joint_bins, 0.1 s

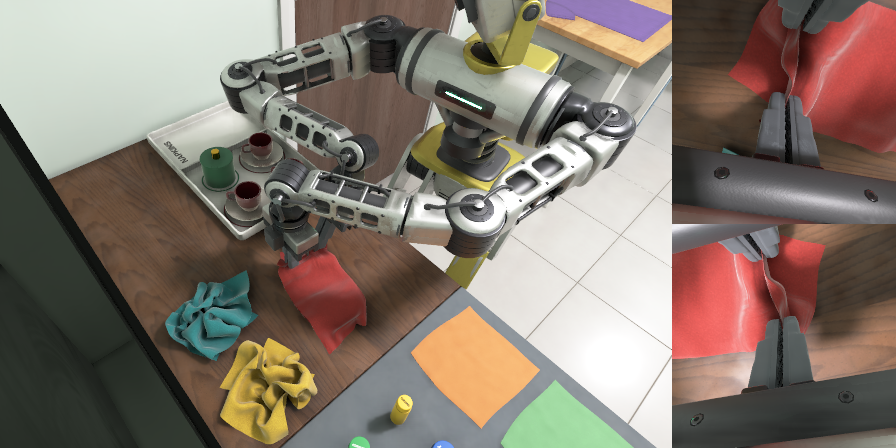R joints 77 36 -91 129 56 -96 104, 378 -110 41, 37 -8 -93, -22 -98 0, 2. L joints 82 -12 -88 59 81 -89 -122, 448 -123 38, 0 0 -100, 22 97 0, 2. Torso joints 320. Base. Camera 813 236 750, -53 -38 -76, -63 78 5

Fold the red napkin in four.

126 132 126 130 125 130 127 5 126 124 127 123 127 130 127 0 128 128 128 128
